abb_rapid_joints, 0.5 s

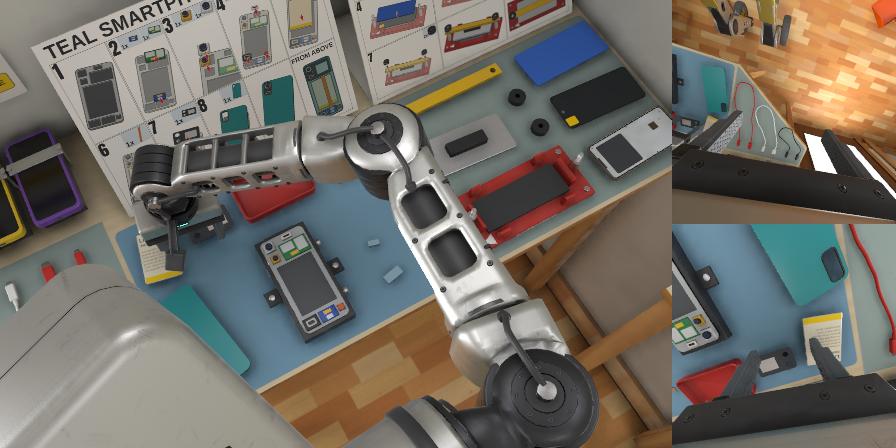R joints 83 14 -105 70 -90 72 -111, 504 -57 53, -1 0 -100, 20 98 0, 69. L joints -20 126 33 129 -58 76 -129, 319 247 288, 0 0 -100, 0 100 0, 110. Torso joints 437. Base. Camera 72 -38 981, 33 -21 -92, -54 -84 0
T_ROB_R: MoveAbsJ [83.1,14.0,-105.1,70.3,-90.4,72.4,-111.1], vmax, fine, tool0;
T_ROB_R: g_MoveTo 68.8;
T_ROB_L: MoveAbsJ [-20.0,126.2,32.9,128.6,-58.2,75.6,-128.8], vmax, fine, tool0;
T_ROB_L: g_MoveTo 110.0;
Set_torso [437.2];
Set_base [0.0,0.0,0.0];

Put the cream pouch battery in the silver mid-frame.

T_ROB_R: MoveAbsJ [79.7,0.1,-103.7,50.5,-89.2,73.0,-113.4], vmax, fine, tool0;
Set_base [-0.2,0.1,0.0];
